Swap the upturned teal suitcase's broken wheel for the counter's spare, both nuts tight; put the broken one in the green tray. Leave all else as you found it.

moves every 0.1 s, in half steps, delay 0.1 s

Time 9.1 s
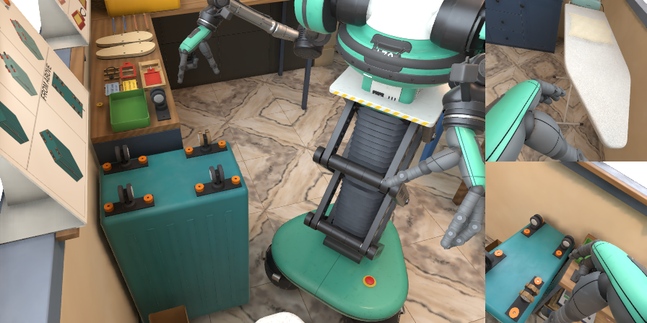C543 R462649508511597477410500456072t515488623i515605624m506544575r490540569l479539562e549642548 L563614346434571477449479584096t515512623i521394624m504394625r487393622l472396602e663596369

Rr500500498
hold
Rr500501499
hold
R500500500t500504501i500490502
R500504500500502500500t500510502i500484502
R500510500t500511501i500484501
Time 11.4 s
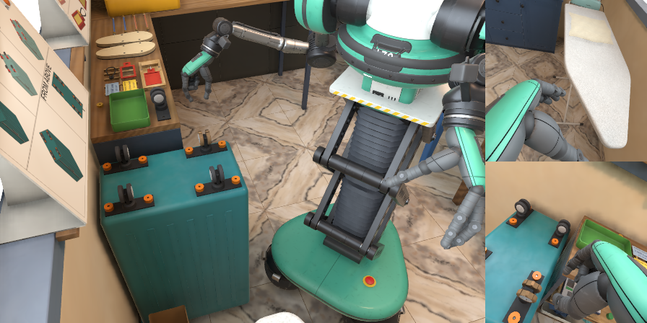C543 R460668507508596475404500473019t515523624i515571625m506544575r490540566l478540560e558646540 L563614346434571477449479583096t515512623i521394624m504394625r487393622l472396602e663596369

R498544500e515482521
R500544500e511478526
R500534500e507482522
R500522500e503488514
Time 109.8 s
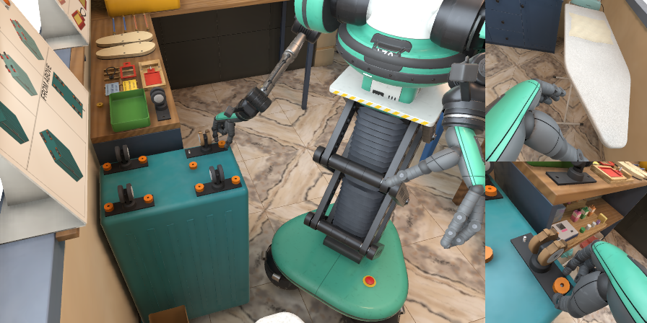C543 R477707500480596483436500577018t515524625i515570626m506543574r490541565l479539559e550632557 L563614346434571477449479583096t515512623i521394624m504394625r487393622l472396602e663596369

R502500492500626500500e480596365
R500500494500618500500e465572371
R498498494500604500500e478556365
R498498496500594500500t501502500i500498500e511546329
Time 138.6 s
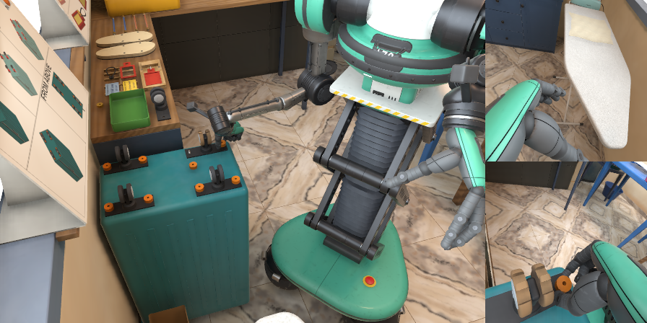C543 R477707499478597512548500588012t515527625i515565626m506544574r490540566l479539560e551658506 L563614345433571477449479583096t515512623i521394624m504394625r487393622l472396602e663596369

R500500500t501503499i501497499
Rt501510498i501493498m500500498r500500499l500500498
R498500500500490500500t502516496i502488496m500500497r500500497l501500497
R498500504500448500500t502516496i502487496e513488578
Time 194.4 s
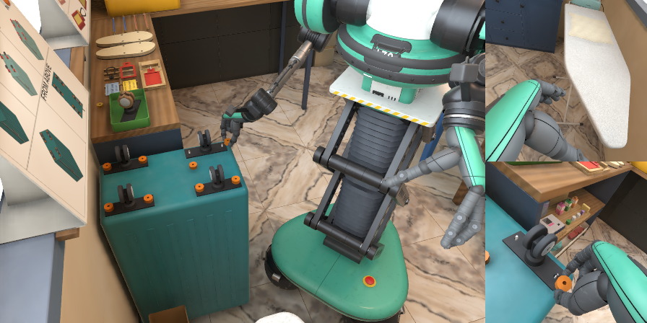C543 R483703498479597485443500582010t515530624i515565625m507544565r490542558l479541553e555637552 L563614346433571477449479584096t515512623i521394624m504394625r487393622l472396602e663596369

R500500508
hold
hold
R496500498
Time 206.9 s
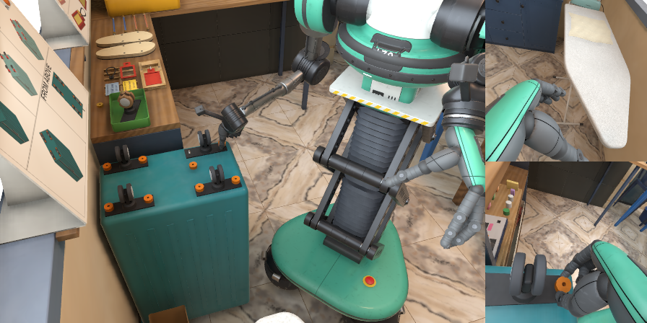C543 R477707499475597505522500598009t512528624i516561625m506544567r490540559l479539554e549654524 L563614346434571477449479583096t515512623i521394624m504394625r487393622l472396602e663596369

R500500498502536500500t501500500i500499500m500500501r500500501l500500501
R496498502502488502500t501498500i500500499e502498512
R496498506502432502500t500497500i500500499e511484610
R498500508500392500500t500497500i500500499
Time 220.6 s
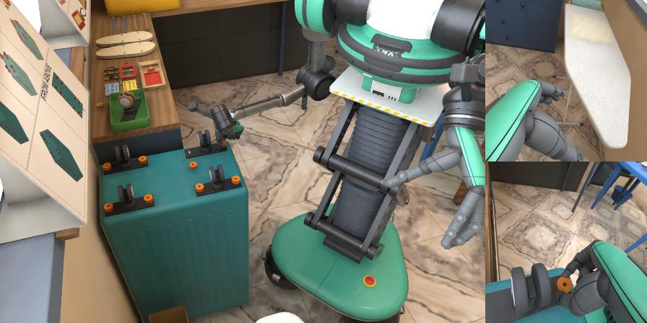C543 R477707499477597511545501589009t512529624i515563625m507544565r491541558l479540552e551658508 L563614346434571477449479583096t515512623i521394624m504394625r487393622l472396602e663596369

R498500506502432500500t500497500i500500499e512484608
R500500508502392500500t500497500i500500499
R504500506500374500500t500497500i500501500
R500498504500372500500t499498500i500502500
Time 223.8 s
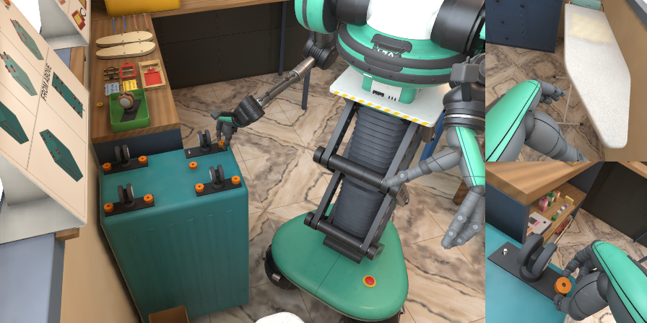C543 R477707499477597488451499587017t512522624i515566625m507544569r490539560l478539555e558644543 L563614346433571477449479584096t515512623i521394624m504394625r487393622l472396602e663596369

R496498502498386500500t503504501i500498501m499500505r500501506l500500504
R498498500498432500500t502505501i500497501l500500503
R496496500498476500500t501506500i500496500
Rt500506500i500494500r500500501
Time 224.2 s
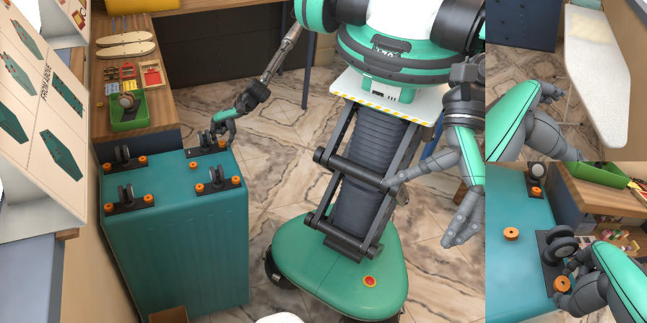C543 R477707499492597476405500533014t515526625i515566626m506544573r490540565l478539559e549621565 L563614346434571477449479584096t515512623i521394624m504394625r487393622l472396602e663596369

Rt500501500i500494500
Rt501502500i500499500
Rt501508498i501494498r500500499
Rt502514496i502490496m500500497r500500497l500500497
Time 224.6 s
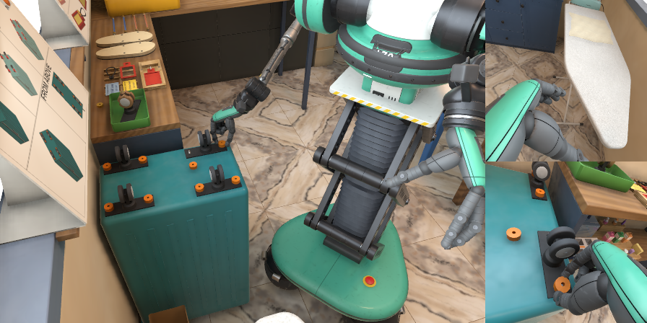C543 R477706499492597475405500531012t515527625i515563626m506544574r490540566l479539559e548621565 L563614346433571477449479583096t515512623i521394624m504394625r487393622l472396602e663596369

R500500500t502518495i502487495l501500497
R500500500500514500500m500500497r500500497
R500498500500558500500t501516495m500500497r500500497l501501498e538564452
R502498500500602502500m500500497r500500497l501501498e556612406
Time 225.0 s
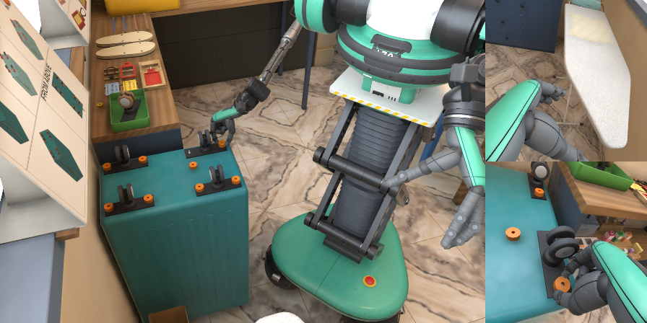C543 R477707499491597476406500534010t515528625i516562625m506544571r490540563l479539557e549622564 L563614346434571477449479583096t515512623i521394624m504394625r487393622l472396602e663596369

R504500496500624500500m500500497r500500497l500500498e531624381
R504500494500628500500i501489497m500500497r500500497l500500498e481608383
R500498494502628500500e447588388
R498498496502624500500t504516496m500500497r500501497l500501498e445574384
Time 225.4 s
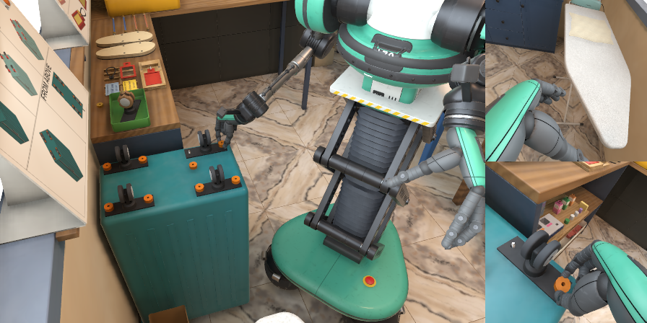C543 R477707499477596488456501590009t513529624i516562625m506544568r490540560l479540554e555643544 L563614345433571477449479583096t515512623i521394624m504394625r487393622l472396602e663596369

R498498496502608500500
R496496498500592500500t506515496m500500497l500501498e502550354
R496498498500576500500t504512497i501490497e525536329
R500500498500548498500t502504499i500496499m500500501l500500501e521518373
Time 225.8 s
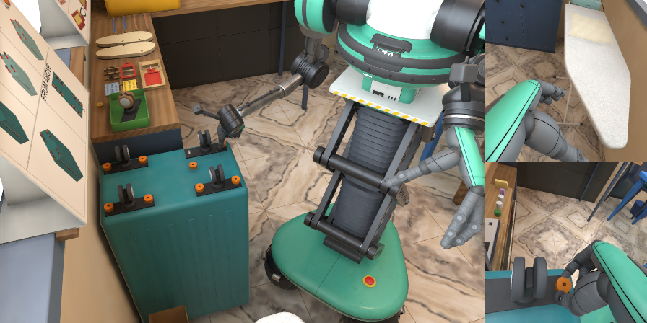C543 R477706499475597507530501595009t511529624i515563625m506544565r490541557l479541552e549656520 L563614346434571477449479583096t515512623i521394624m504394625r487393622l472396602e663596369

R500498500502512500500t501499500i500500499r500500501e506504462
R498498504502454502500t500498500i500501500e507490578
R500500506502406500500t500497500i500501500e522470643
R502500508500378498500t500497500i500501500e541450656
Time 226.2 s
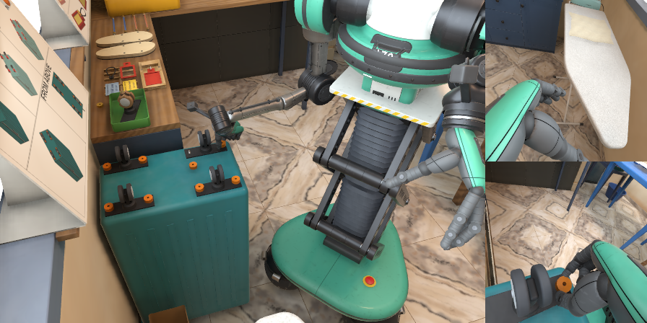C543 R476706499476597510539500592012t512528624i515565625m506544565r491541558l478541553e552658510 L563614345434571477449479583096t515512623i521394624m504394625r487393622l472396602e663596369

R502500506500372498500t500495500i500504500m500500502r500500501l500499501e538430655
R500500504500370500500t501496500i500504500m500498504r500499504l501498503
R498498502500370500500t502497500m500498504e489384659
R496498502498370500500t502501500m500498504r500499503l501499503
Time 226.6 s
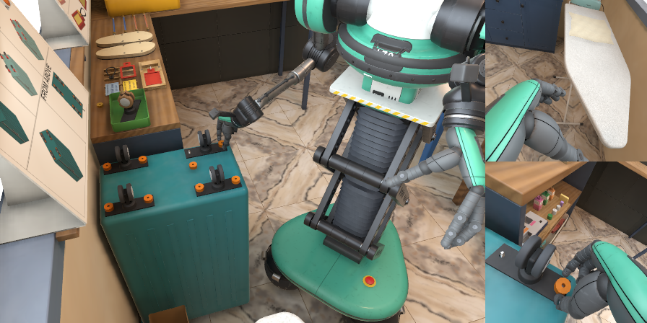C543 R477707499477597490456499590018t513523624i515568626m506544567r491540559l478540554e558645541 L563614346433571477449479584096t515512623i521394624m504394625r487393622l472396602e663596369

R498498502498378498500t502504500i500496500m500501505r499500505l500500504e437362621
R500498500498420500500t501506500i500494500
Ri500494500
Rt500504500i500494500l500500501
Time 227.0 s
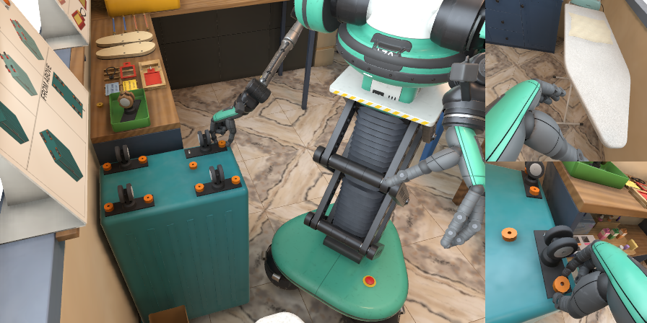C543 R477707499492597477406500533014t515525624i515566626m506543573r490540565l479539559e548621564 L563614346433571477449480584096t515512623i521394624m504394625r487393622l472396602e663596369

Rt500501500i501494500
Rt500502500i500496499
R500500500500510500500t501508498i501491497m500500499r500501498l500500498
R500500500500550500500t501513497i502486495m500500497r500500497l501500497e532556463
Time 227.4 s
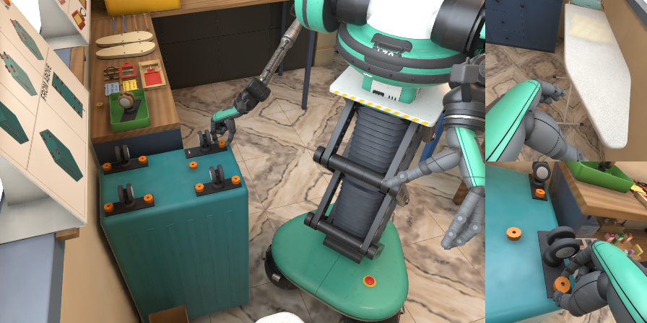C543 R477706499492597476405499531012t515527625i515563626m506543574r490540566l479539560e548621565 L563614346434571477449479583096t515512623i521394624m504394625r487393622l472396602e663596369

R502500498500596500500t501515496i502486495
R504498496500622500500t502516496i502486496m500500497r500500497l501501497e541626384
R504498494500628500500m500500497r500500497e489610384
R502500494500628500500m500500497l501501498e451590390
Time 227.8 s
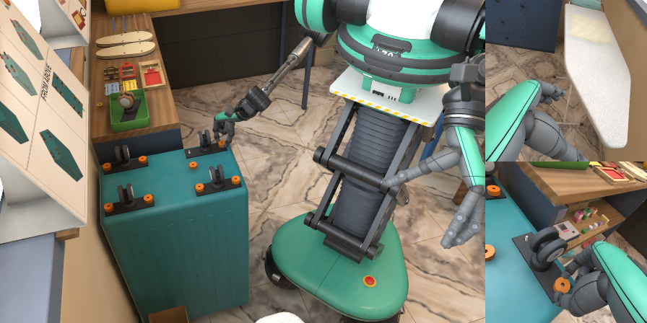C543 R477707499480597483435500576010t514527624i515561625m507544571r490540563l479539556e557638551 L563614346433571477449479583096t515512623i521394624m504394625r487393622l472396602e663596369

R500498496500626500500t504515496i503485495m500500497r500501497l500500498e445576386
R498498496502610500500
R494496496502592500500i502486495m500500497r500501497l500500498e494550362
R494498496500580500500t505513497i501488496e521538329
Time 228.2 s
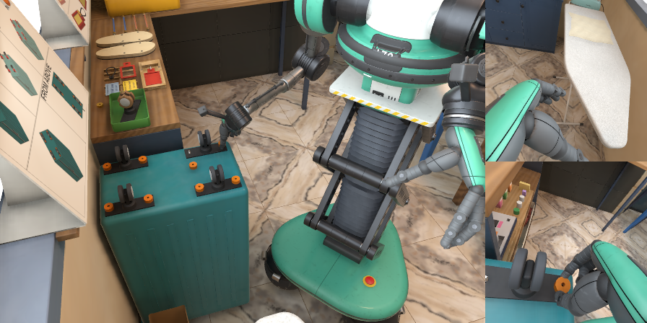C543 R477707499474597503513501599009t512528624i516561626m507544567r490541559l479540554e549653529 L563614346434571477449479583096t515512623i521394624m504394625r487393622l472396602e663596369

R498500498500556500500t503505499i500495498m500500499r500500499e520522361
R500500498502522500500t501499500i501499500m500500502r500500501l500500501
R496498504502466502500t500498500i501500500e504494558
R498498506500414500500t500497500i501500500e518474635
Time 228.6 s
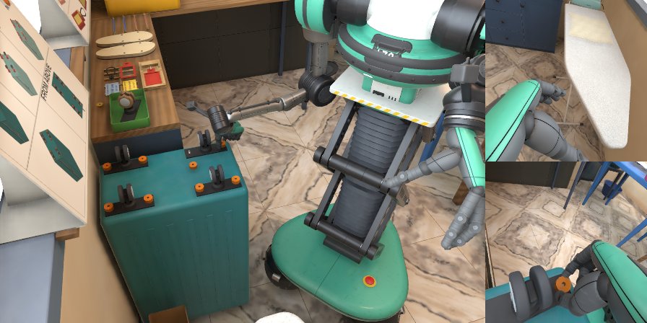C543 R477707499478597512549500587010t512528624i515564626m507544566r490541558l479540553e552658504 L563614345434571477449479583096t515512623i521394624m504394625r487393622l472396602e663596369

R502500508500382500500t500496500i500500499r500500501
R502500506500372498500t501495500i500504499
R500500504500372500500t501494500i499507500m500500502r500500502l500500502
R498500504500372500500t502497500i499505500m500500505l500500503
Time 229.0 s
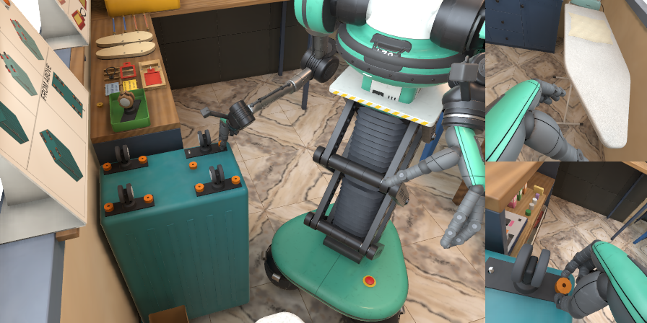C543 R477707499475597495481500598015t513524624i516565626m507544568r490541559l478540554e557650533 L563614346433571477449479584096t515512623i521394624m504394625r487393622l472396602e663596369

R496500504500372500500t501500500m500500505r500500502l500500503e468370649
R496498502498374500500t502503500i500497499m499500505r500499505l501499504
R498496500498410500500t501506500i500494500
Ri500495500
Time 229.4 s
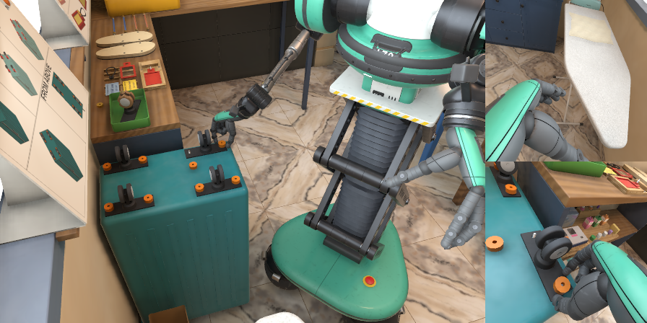C543 R477707499488597478412500548020t514522624i515570625m507544573r490540562l478540557e551627561 L563614346433571477449479584096t515512623i521394624m504394625r487393622l472396602e663596369

Rt500504500i500496500l500500501
Rt500503500i500495500
R498498500500500500500t500503500i500495500
Rt500504500i500499500
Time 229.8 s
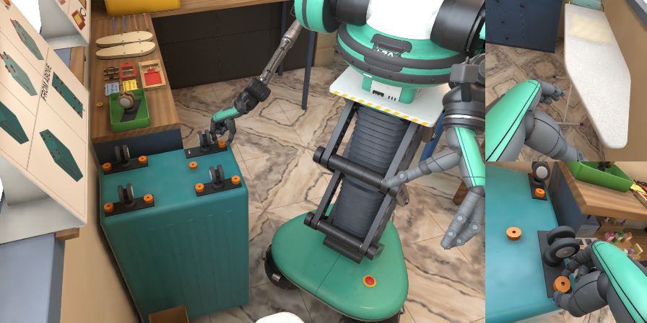C543 R477706499492597476405500532012t515527624i515565626m506544574r490540566l479539560e549621565 L563614345434571477449479583096t515512623i521394624m504394625r487393622l472396602e663596369

Ri500495498m500500499
R500500500500518500500t501509498i502490497m500500497r500501498l500500498e512518490
R500500500500564500500t501514496i502485495r500500497l501500497
R502500500500606500500t501515496m500500497e560616401
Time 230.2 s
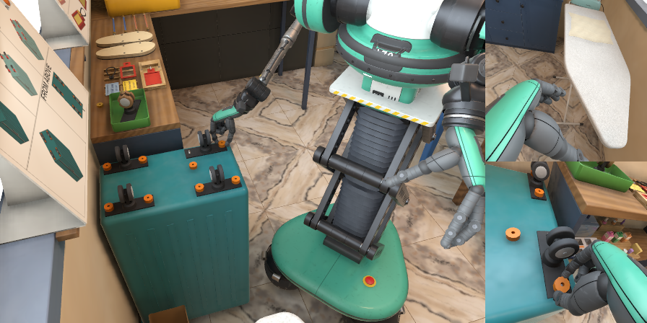C543 R477706499491597476406500535011t515527625i515562625m506544573r490540565l479539559e549622564 L563614346434571477449479584096t515512623i521394624m504394625r487393622l472396602e663596369

R504500496500624500500t502516495i502489496m500500497r500500497l501501497e529624381
R504500494500628500500m500500497r500500497e475604385
R502500494500628500500t503514496m500500497l500500498e443586390
R498498496502622500500t503514496i501487496m500500497r500500497l500500498e445572384
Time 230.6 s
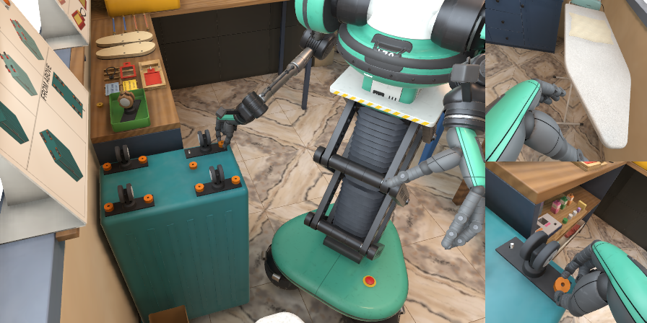C543 R477707499477597488458501591010t514528624i516562625m506544570r490540561l479540555e555644544 L563614345433571477449479583096t515512623i521394624m504394625r487393622l472396602e663596369

R496498496502606500500
R494496496502590500500t505514496i501488496m500500497r500501497l500501498e506550348
R496498498500574500500t504510498i501491498m500500498r500500499e525534331
R500500498500546500500t503502500i501497499m500500501r500500501l500500501
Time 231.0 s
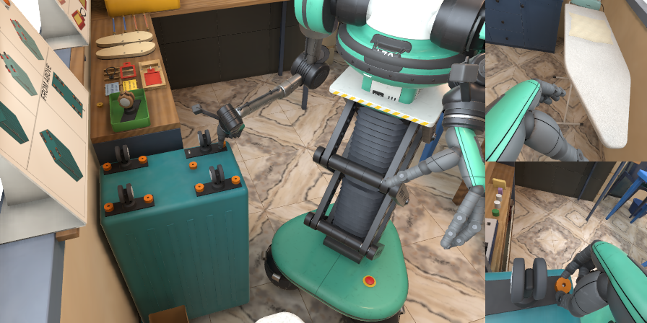C543 R477706499475597508531500595009t511528624i515562625m506544567r490540558l479540553e549656519 L563614346434571477449479583096t515512623i521394624m504394625r487393622l472396602e663596369

R500500500502506500500t501499500i501500500
R496500504502448502500t500498500i500500499e507488582
R498500508502402500500t500497500i500501499
R502500508500378500500t500496500i500501499
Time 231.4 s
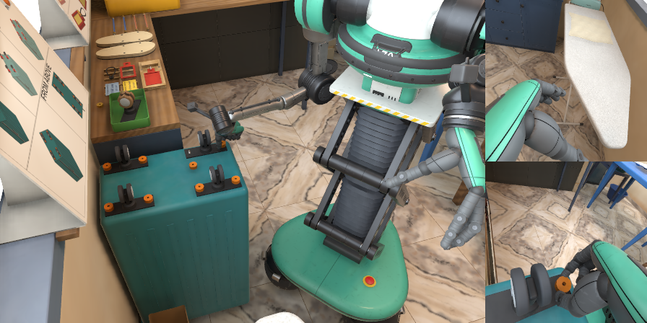C543 R476706499476597510537500593012t513528624i516565626m506544567r490540559l478540554e552657511 L563614345434571477449479583096t515512623i521394624m504394625r487393622l472396602e663596369

R502500506500372498500t500496500i500503500
R500500504500370500500t499497500e513404662
R498498502500370500500
R496498502498372500500t501501500i500502500m500500502r500500502l500500502e456364646
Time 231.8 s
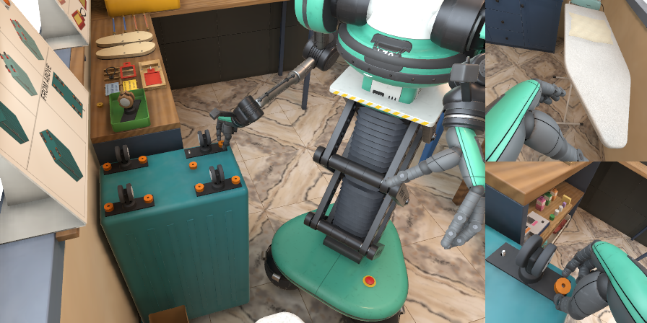C543 R476707499477597489453499588017t513523624i516567625m506544567r490540559l478540554e558644542 L563614346433571477449479584096t515512623i521394624m504394625r487393622l472396602e663596369

R496498502498382500500t502504500i499499500m500499507r500500507l501499506
R498498500498426498500t502505500i499497500
Rt502505500
R498496500t501504500i500496500
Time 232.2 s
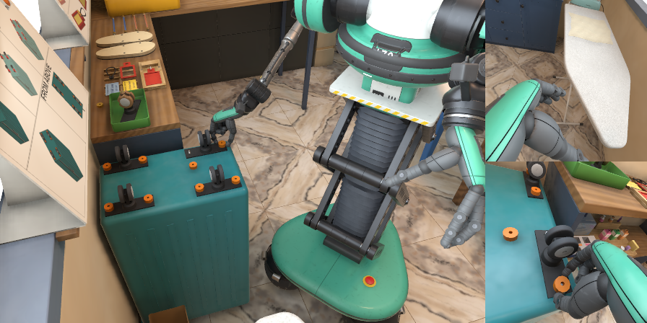C543 R477707499492597476405500533014t514525624i515567625m506543573r491540565l479539559e548621565 L563614346433571477449479584096t515512623i521394624m504394625r487393622l472396602e663596369

Rt501504500i501496500
Rt500498500i500496500
R498500500500512502500t501503499r500500499l500500499
R500500500500554502500t501509498i501492498m500500498r500500497l500500498e538562456
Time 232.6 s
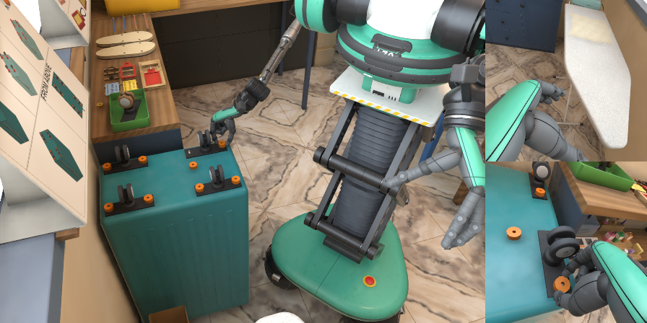C543 R477706499492597476405500531011t515527624i515564626m506543574r490540566l479539560e548620565 L563614345433571477449479583096t515512623i521394624m504394625r487393622l472396602e663596369

R502500498500598502500t502516496i502489496m500500497l500500497
R504498496500624500500m500500497r500500497e537626382
R504500494500628500500t503518496i502489497m500500497r500500497l501500497e483610383
R500500494500628500500t503516496m500500497e445590390
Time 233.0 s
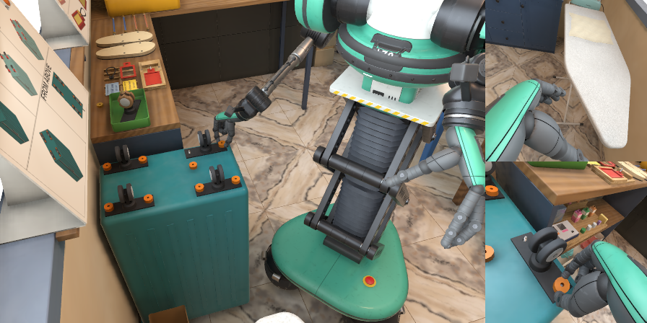C543 R477707499480597483436500577010t514527624i516561625m506543572r491540563l479539557e557638550 L563614346433571477449479583096t515512623i521394624m504394625r487393622l472396602e663596369

R496498496500624500500i502487496m500500497r500500497l501501498e443574384
R496498496502610500500t505514496m500500497r499500497l500500498
R494496496502592500500e498550356
R494498498500580500500t506512498i501490497m500500498r500500498l500500498e521538329
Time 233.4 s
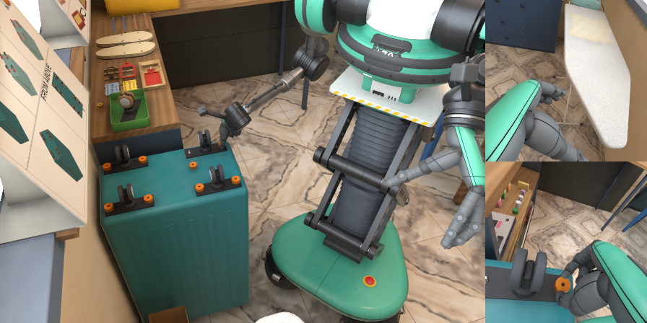C543 R477707499474597503514501599009t511529624i516562625m506543568r490540560l479540555e548653528 L563614346433571477449479584096t515512623i521394624m504394625r487393622l472396602e663596369

R498500498500552500500t502504499i500496499m500500501r501500500l501500500e521520369
R498500500502516500500t500499500i501500500r501500501l501500501
R496498504502460502500t500498500i501500500e505492568
R498498508502410500500t500497500i500501500e518474639
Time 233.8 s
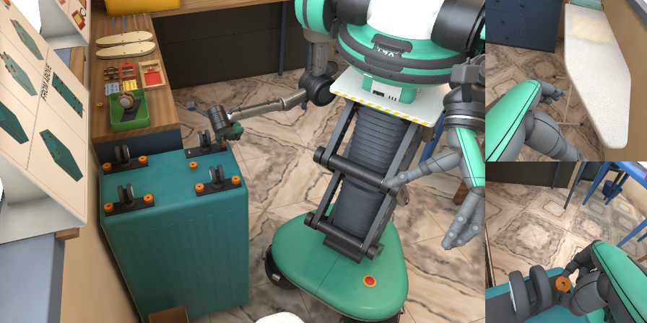C543 R477707499478597512548500588010t511529624i516564626m506543568r491540559l479539554e552658505 L563614345433571477449479583096t515512623i521394624m504394625r487393622l472396602e663596369

R502502508500380500500t501497500i500501499e539452657
R502502506500372498500t500495500i499505500m500500501r499500501l500500501e540432652
R500498504500372500500t501496500i499505500m500500502r499500502l500500502
R498498504500372500500t503497500m500500502e491388659
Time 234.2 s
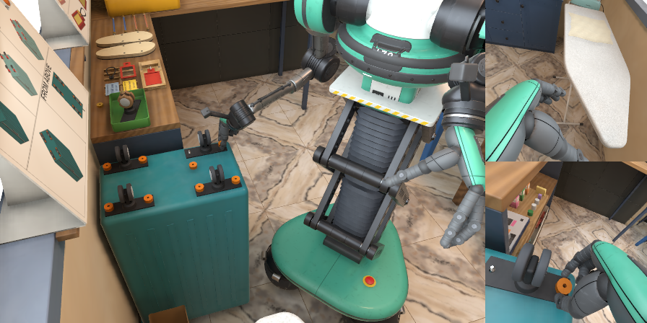C543 R476707499475597495479500598016t512524624i516566625m506543569r491540560l479539555e557650533 L563614346433571477449479584096t515512623i521394624m504394625r487393622l472396602e663596369

R496498502500370500500t503500501m500500502r500500502l500500502
R498500502498376498500t502503501i499497500m500500504r500500504l500500504e437360627
R500498500498416498500t501506500i500494500l500500503
R500496500498464500500t500507500i500494500
